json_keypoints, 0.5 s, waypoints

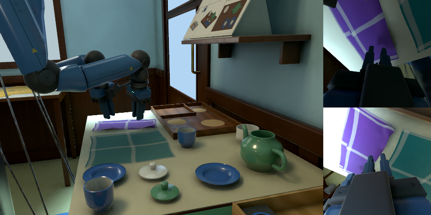R 444 18 820, -4 28 -96, 45 -85 -27, 18. L 334 75 820, 15 18 -97, -71 -67 -23, 18. Base. Camera 334 -937 1088, 20 95 -24, 98 -22 -3
{"right": {"points": [449.5, -15.2, 935.6, 435.7, 34.5, 825.6, 452.6, 2.3, 815.4]}, "left": {"points": [316.3, 53.6, 936.5, 320.5, 62.6, 815.4, 347.5, 88.0, 824.3]}, "base": [0.0, 0.0, 0.000]}

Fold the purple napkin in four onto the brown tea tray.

{"right": {"points": [429.0, 11.2, 938.7, 397.2, 54.6, 826.3, 445.5, 9.5, 815.3]}, "left": {"points": [349.5, 102.7, 939.4, 335.2, 93.5, 816.2, 394.2, 119.9, 824.6]}, "base": [0.1, 0.1, 0.000]}
